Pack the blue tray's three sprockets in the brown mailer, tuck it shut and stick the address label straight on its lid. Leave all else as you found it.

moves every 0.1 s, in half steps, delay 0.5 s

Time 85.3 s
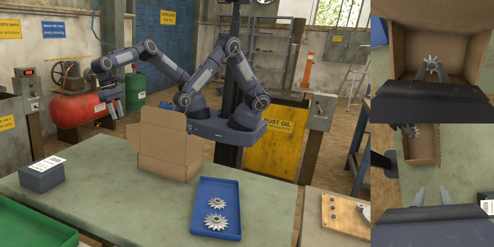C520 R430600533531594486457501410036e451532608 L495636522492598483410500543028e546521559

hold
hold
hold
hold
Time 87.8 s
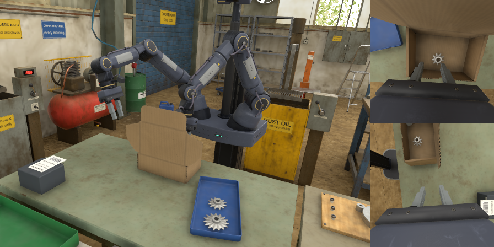C520 R430600533531594486457501410036e451533608 L502624518492598483410500543043e557513558

L599500443
L594500444
L582498442
L556498432
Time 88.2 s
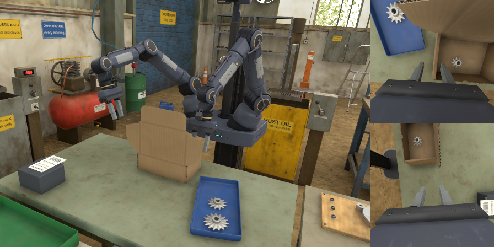C520 R430600533531594486457501410036e451533608 L522623506492598483409500542043e570510552

L525500424
L489502417
L466506410498500499511
L454522412
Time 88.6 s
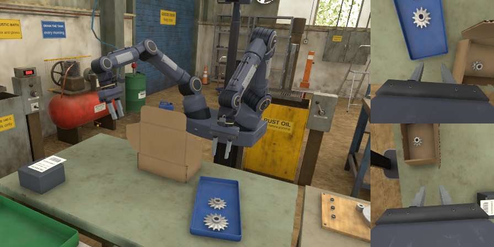C520 R430600533531594486457501410036e451532608 L543623494492598483409500542043e583509546

L455538423500498500500
L460540437
L470532456
L484518479
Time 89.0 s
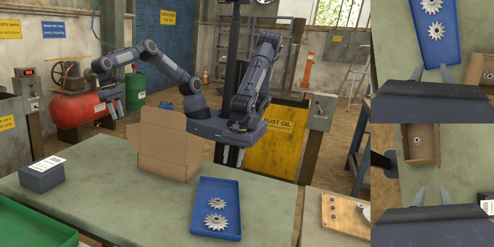C520 R430600533531594486457501410036e451533608 L549623477492598483409500542043e585514538

L495506496
hold
hold
L502498501
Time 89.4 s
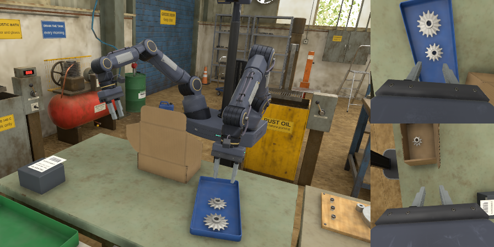C520 R430600532531594486457501410036e451532608 L540630460492598483409500542054e576527526

hold
L500510500
L498532499
L497554497
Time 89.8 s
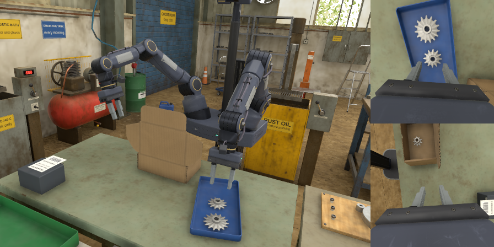C520 R430600533531594486457501410036e451532608 L537633457492598483409500542054e574530523

L497568497
L497560497
L500538500
L501518503
hold
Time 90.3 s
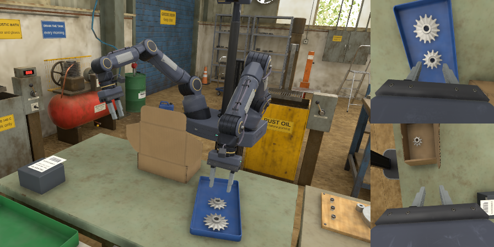C520 R430600533531594486457501410036e451532608 L537638457492598483409500542054e573532522

hold
L502498501500502500460
L502498501500502500460
L501498503500500500460
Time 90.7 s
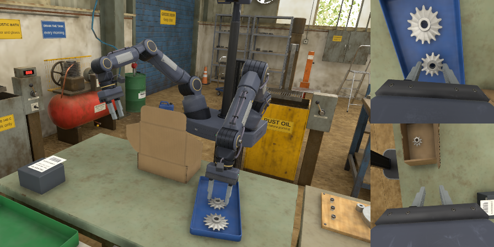C520 R430600533531594486457501410036e451532608 L536649456492598483409500542054e570539518

hold
hold
L502498501500500500461
hold
hold
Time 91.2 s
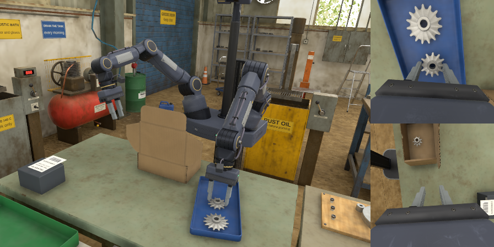C520 R430600533531594486457501410036e451532608 L536649456492598483409500542054e570540518

hold
hold
L502486501
L501470503
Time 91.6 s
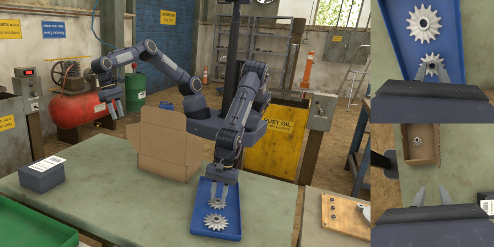C520 R430600533531594486457501410036e451532608 L536649456492598483409500542028e570540518

L502446505
L508428512
L523418530
L536422550
L545436567
L548448576500500500500
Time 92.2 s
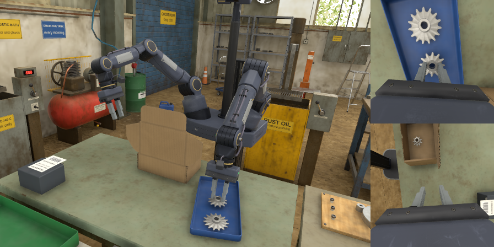C520 R430600532531594486457501410036e451532608 L536645456492598483409500542028e570538519

L548468587
L542484591
L515494585
L484498575
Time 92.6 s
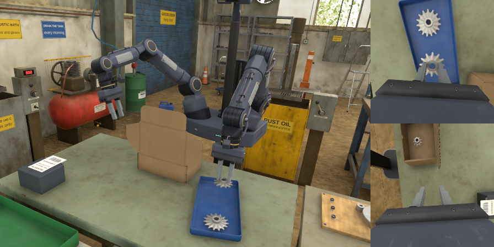C520 R430600533531594486457501410036e451532608 L542629464492598483409500542028e576525527

L445502560
L418502548
L401502541
L397500540
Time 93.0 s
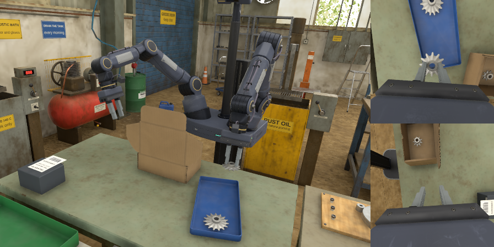C520 R430600533531594486457501410036e451532608 L550623482492598482409500542028e586513539

L396500542
L401502539
L404502538
L412500533
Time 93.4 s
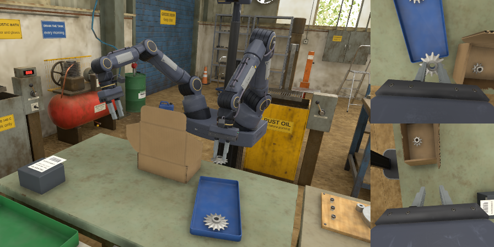C520 R430600533531594486457501410036e451533608 L537624494492598483409500542028e580510545

L437500525
L461500517
L482498508
hold
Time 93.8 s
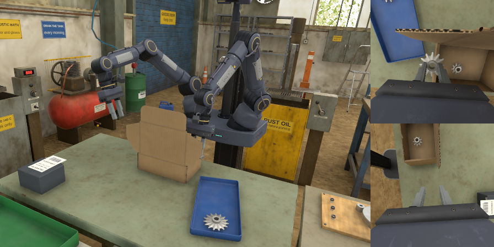C520 R430600533531594486457501410036e451532608 L514625502492598483409500542028e566513549

hold
hold
L504516501
L502538501
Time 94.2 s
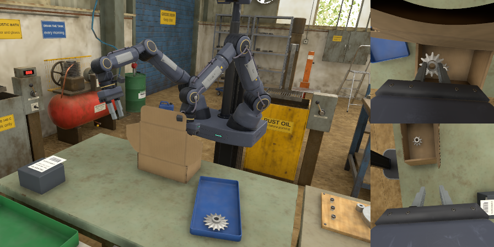C520 R430600533531594486457501410036e451532608 L502625507492598483409500542028e556517552

L500568500
L500586500
L502584501
L504564501499502502500
L503540503
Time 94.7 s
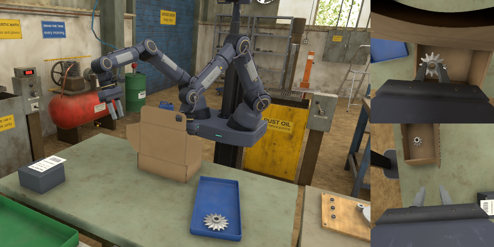C520 R430600533531594486457501410036e451532608 L501626507492598483409500542028e555517551

L501518503500500500515
L502506501
hold
hold
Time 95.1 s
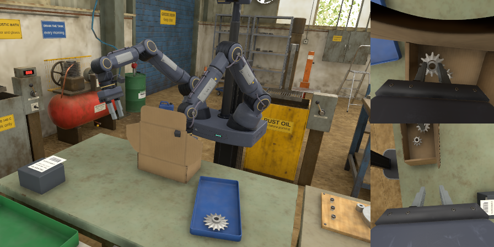C520 R430600533531594486457501410036e451532608 L501643507492598483409500542028e547526547

hold
hold
L502478501
L502454501
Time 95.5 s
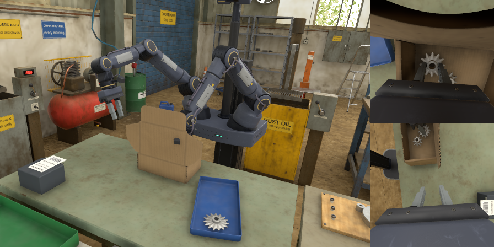C520 R430600533531594486457501410036e451532608 L501649507492598483409500543038e544529546

L504424501
L506404500
L519406495
L538426489
L562452479
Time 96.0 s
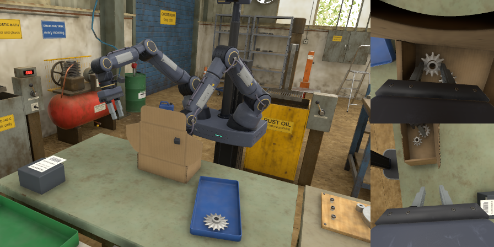C520 R430600533531594486457501410036e451532608 L501648507492598483409500542043e545528546

L582474469
L596490466500498500500
L604496463
L602500462
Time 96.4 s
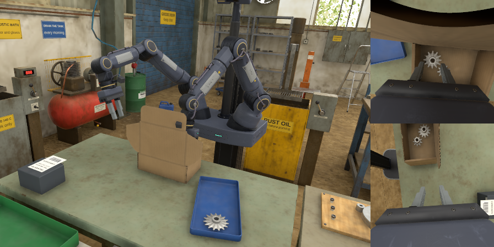C520 R430600533531594486457501410036e451532608 L502630506492598483410500543043e554518550

L599502459
L585502456500498500500
L571502450500498500511
L553506439
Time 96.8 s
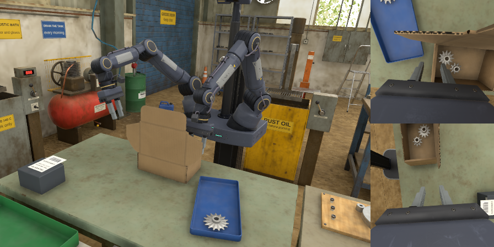C520 R430600533531594486457501410036e451532608 L519623500492598483409500542043e568512549

L537508431
L517510423
L500512416500498500500
L483514410
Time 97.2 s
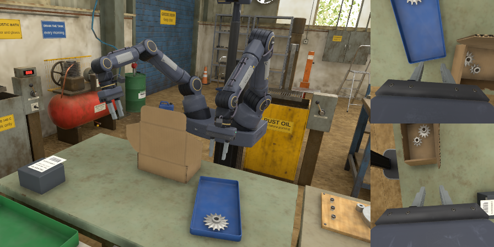C520 R430600533531594486457501410036e451532608 L539623491492598483409500541043e580511545

L473516404
L467516402
L464516398498498499500
L463516400
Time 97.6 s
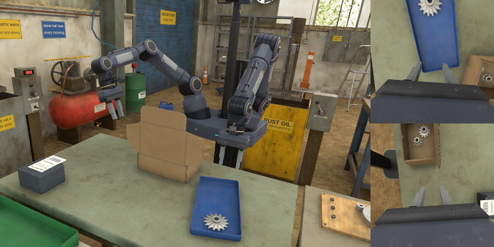C520 R430600533531594486457501410036e451532608 L547625477492598483409500541054e583515536

L462514402
L472510423
L481506448
L490502475
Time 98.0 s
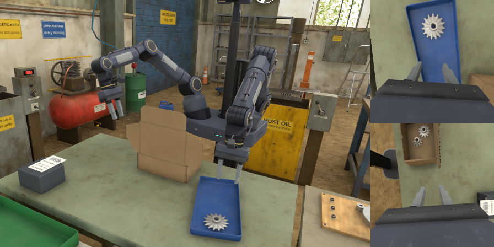C520 R430600533531594486457501410036e451532608 L542629456492598483408500540054e577528524

hold
hold
hold
hold
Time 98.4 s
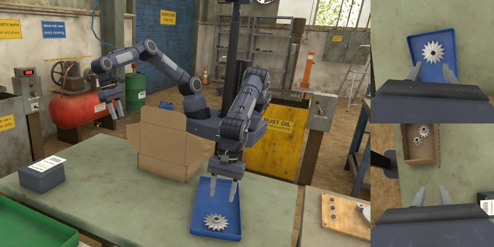C520 R430600532531594486457501410036e451532608 L535632436493598483408500540054e570548513

hold
L501496503
L500496504
hold
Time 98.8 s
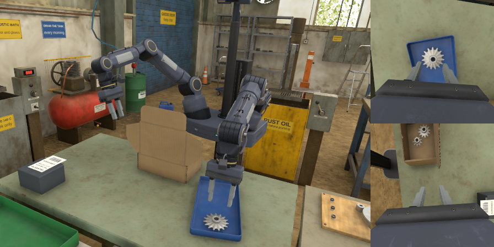C520 R430600533531594486457501410036e451532608 L533633432493598483408500539054e569553511

hold
hold
L500522500
L496546499
L494564498
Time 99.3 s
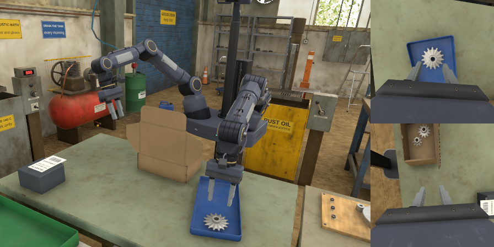C520 R430600533531594486457501410036e451532608 L533633432493598483408500540054e569553512

L496564499
L500550500
L502526501
L501510503
hold
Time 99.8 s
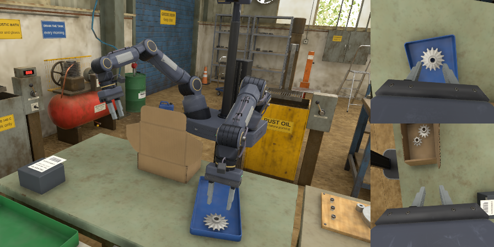C520 R430600533531594486457501410036e451532608 L533638432493598483408500540054e568556511

hold
L501498503500500500460
L501498503500500500460
L501498503499500502460
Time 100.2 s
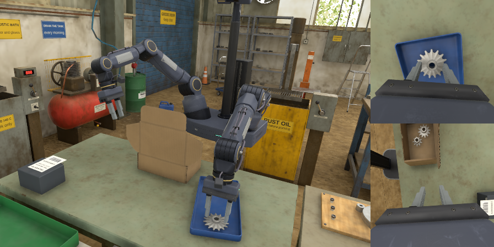C520 R430600532531594486457501410036e451532608 L532648431493598483408500539054e567563509

L502498501499500502460
L504498501500500500464
hold
hold
hold
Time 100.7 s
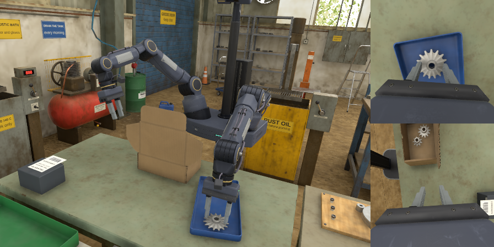C520 R430600533531594486457501410036e451532608 L532649431493598483408500539050e567563509

L501486503
L503470503
L503446508
L507432520
L517436545
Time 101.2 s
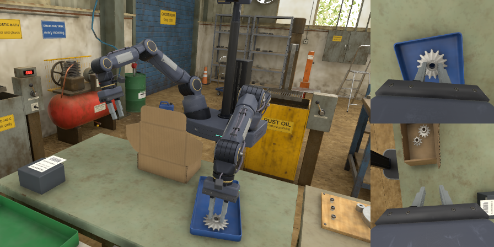C520 R430600533531594486457501410036e451532608 L532649431492598483408500539029e567563509

L529454571
L537464593
L541470601500502500500
L541474601
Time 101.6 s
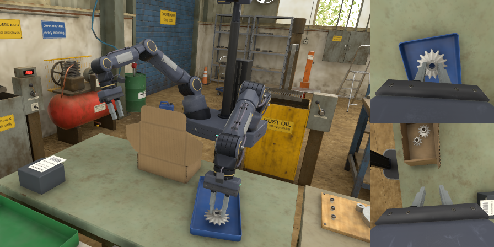C520 R430600532531594486457501410036e451532608 L533642432492598483408500540029e568559510

L541476601
L536476602
L529476597
L514478591
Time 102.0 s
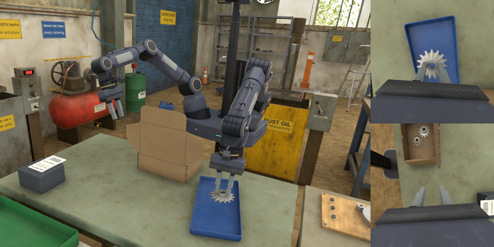C520 R430600533531594486457501410036e451532608 L539632448492598482408500540029e573537518

L499482585503502499500
L481486578e490474543
L465488570
L443492564
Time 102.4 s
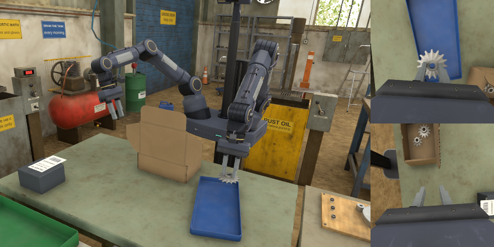C520 R430600533531594486457501410036e451532608 L546627470492598482408500540029e581520531

L429494556
L416498551
L405498547499502502500
L399500545
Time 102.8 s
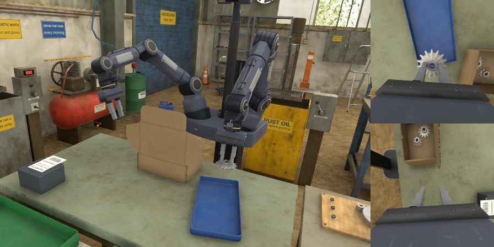C520 R430600533531594486457501410036e451533608 L545624487492598483409500541029e583512542

L399500545
L401500546
L402500544
L399500545
